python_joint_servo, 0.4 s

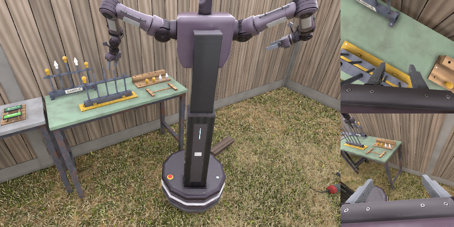R joints 46 136 -82 107 -8 77 -126, 265 -485 1184, 45 74 -50, 86 -52 0, 110. L joints 21 119 -58 109 -40 -3 -29, 318 623 1019, 21 30 -93, 81 -58 0, 52. Torso joints 829. Base. Camera -1188 164 1615, 83 1 -56, 1 -100 0
right.servo_j([0.797, 2.374, -1.434, 1.863, -0.135, 1.352, -2.208])
right.gripper.move(0.110)
left.servo_j([0.372, 2.073, -1.005, 1.903, -0.698, -0.061, -0.513])
left.gripper.move(0.052)
torso.move(0.829)
base.move(0.000, 0.000, 0.000)

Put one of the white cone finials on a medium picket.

right.servo_j([0.797, 2.375, -1.436, 1.863, -0.135, 1.353, -2.208])
left.servo_j([0.295, 1.853, -0.808, 1.925, -0.794, -0.222, -0.623])
